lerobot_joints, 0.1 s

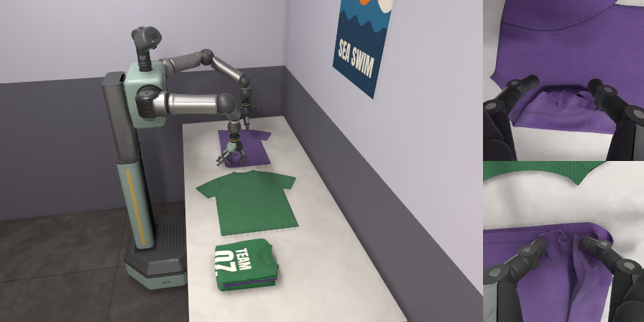R joints 92 12 -125 94 -55 0 -9, 487 -55 827, 0 1 -100, -100 0 0, 38, tips 0 -29 145, 23 102 129, 0 27 146, -23 102 129. L joints 97 33 -125 77 -61 12 -134, 609 285 885, 0 0 -100, 1 -100 0, 57, tips 0 38 145, 23 -102 129, 0 -37 147, -23 -103 129. Torso joints 786. Base. Camera 278 -1762 1939, 12 83 -54, 99 -15 -1
{"right_j1.pos": 92.3, "right_j2.pos": 12.0, "right_j3.pos": -124.6, "right_j4.pos": 93.9, "right_j5.pos": -55.4, "right_j6.pos": -0.1, "right_j7.pos": -8.7, "right_grip.pos": 30, "right_thumb_x.pos": 0.0, "right_thumb_y.pos": -28.5, "right_thumb_z.pos": 145.1, "right_index_x.pos": 23.0, "right_index_y.pos": 102.2, "right_index_z.pos": 129.1, "right_middle_x.pos": 0.0, "right_middle_y.pos": 27.0, "right_middle_z.pos": 146.4, "right_ring_x.pos": -23.0, "right_ring_y.pos": 102.5, "right_ring_z.pos": 129.0, "left_j1.pos": 97.2, "left_j2.pos": 33.0, "left_j3.pos": -124.7, "left_j4.pos": 76.7, "left_j5.pos": -61.0, "left_j6.pos": 12.4, "left_j7.pos": -134.3, "left_grip.pos": 45, "left_thumb_x.pos": 0.0, "left_thumb_y.pos": 38.4, "left_thumb_z.pos": 144.8, "left_index_x.pos": 23.0, "left_index_y.pos": -102.4, "left_index_z.pos": 129.0, "left_middle_x.pos": 0.0, "left_middle_y.pos": -36.6, "left_middle_z.pos": 146.8, "left_ring_x.pos": -23.0, "left_ring_y.pos": -102.7, "left_ring_z.pos": 129.2, "t1.pos": 786.3, "forward.pos": 0.0, "left.pos": 0.0, "turn_left.pos": 0.0}

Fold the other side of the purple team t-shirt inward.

{"right_j1.pos": 92.3, "right_j2.pos": 11.9, "right_j3.pos": -124.6, "right_j4.pos": 93.0, "right_j5.pos": -55.4, "right_j6.pos": 0.3, "right_j7.pos": -9.3, "right_grip.pos": 23, "right_thumb_x.pos": 0.0, "right_thumb_y.pos": -23.0, "right_thumb_z.pos": 143.6, "right_index_x.pos": 23.0, "right_index_y.pos": 100.2, "right_index_z.pos": 131.1, "right_middle_x.pos": 0.0, "right_middle_y.pos": 19.4, "right_middle_z.pos": 144.9, "right_ring_x.pos": -23.0, "right_ring_y.pos": 99.5, "right_ring_z.pos": 131.5, "left_j1.pos": 96.6, "left_j2.pos": 33.1, "left_j3.pos": -123.6, "left_j4.pos": 75.8, "left_j5.pos": -61.5, "left_j6.pos": 12.1, "left_j7.pos": -130.3, "left_grip.pos": 37, "left_thumb_x.pos": 0.0, "left_thumb_y.pos": 31.4, "left_thumb_z.pos": 144.8, "left_index_x.pos": 23.0, "left_index_y.pos": -102.5, "left_index_z.pos": 128.9, "left_middle_x.pos": 0.0, "left_middle_y.pos": -29.6, "left_middle_z.pos": 146.8, "left_ring_x.pos": -23.0, "left_ring_y.pos": -102.0, "left_ring_z.pos": 129.8, "t1.pos": 786.3, "forward.pos": 0.0, "left.pos": 0.0, "turn_left.pos": 0.0}
